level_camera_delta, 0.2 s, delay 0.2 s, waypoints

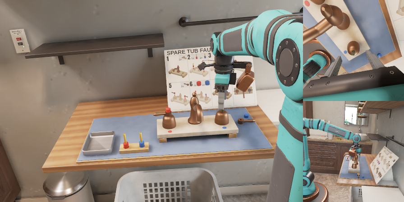R 234 462 899, 0 100 0, 35 0 94, 74. Camera 1364, -4 44 90, 100 9 0

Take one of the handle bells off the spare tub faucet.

R500510500500500500500
